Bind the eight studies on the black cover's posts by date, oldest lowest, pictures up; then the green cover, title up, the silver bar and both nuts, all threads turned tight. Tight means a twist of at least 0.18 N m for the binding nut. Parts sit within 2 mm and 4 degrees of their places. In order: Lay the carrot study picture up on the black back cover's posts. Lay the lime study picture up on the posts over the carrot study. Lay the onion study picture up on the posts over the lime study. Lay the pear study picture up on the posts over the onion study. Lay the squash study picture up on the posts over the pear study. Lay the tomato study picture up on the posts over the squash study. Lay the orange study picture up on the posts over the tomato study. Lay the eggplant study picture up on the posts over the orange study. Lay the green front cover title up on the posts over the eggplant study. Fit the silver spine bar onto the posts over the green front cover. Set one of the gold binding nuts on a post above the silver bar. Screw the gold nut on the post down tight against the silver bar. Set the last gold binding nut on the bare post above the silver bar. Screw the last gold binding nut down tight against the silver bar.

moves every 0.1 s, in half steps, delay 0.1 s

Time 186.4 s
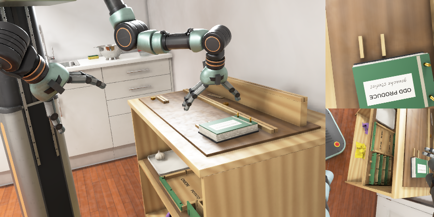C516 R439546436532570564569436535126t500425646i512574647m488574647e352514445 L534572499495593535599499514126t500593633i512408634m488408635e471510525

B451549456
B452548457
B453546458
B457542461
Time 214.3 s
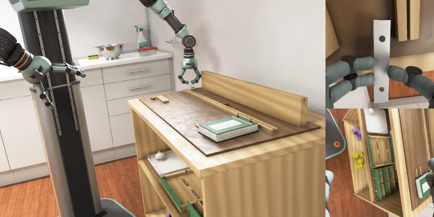C516 R416546488548570553575436515126t500425646i512574647m488574647e335514514 L530588656495600500400495498014t500518630i512487630m488487631e487465648

L476488427498570510500i500501500
L484488419497570507500t500496498
L493488414496570505500
L498486408497570503500
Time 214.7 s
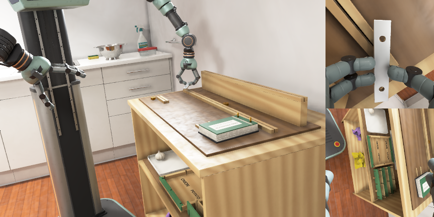C516 R416546487548570553576436515126t500425646i512574647m488574647e335514514 L526586639490599502413490548014t500518630i512487630m488487631e491460647

L502484403496570500500
L503484401496570500500
L502484403496570500500m500504498
L502486403494568500500
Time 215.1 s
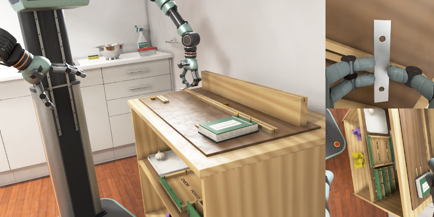C516 R416546487548570553576436515126t500425646i512574647m488574647e335514514 L527583619491599504448492585014t500518630i512487630m488487631e493462645

L502488403494570498500
L501488399496570498500
L502488397496568498500
L503486395496568498500
